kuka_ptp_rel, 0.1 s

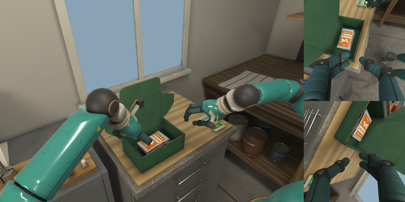R joints 102 64 -52 132 63 -86 45, 507 -74 1046, 66 26 -70, 46 61 65, 22, tips 0 -20 145, 12 19 146, -12 19 146. L joints 99 82 -45 114 -70 77 -102, 487 156 1080, 25 -48 -84, -94 -33 -9, 21, tips 0 20 145, 12 -19 147, -12 -19 146. Torso joints 411. Base. Camera 58 344 1504, 75 -41 -53, -49 -87 -3

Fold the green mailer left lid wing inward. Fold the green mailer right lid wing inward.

R: PTP_REL {A1 1.76, A2 -2.78, A3 -0.10, A4 -4.83, A5 0.25, A6 -2.46, A7 3.28}
L: PTP_REL {A1 0.74, A2 -1.20, A3 0.17, A4 -3.85, A5 0.38, A6 1.85, A7 -3.55}
L: GRIP(22.1)
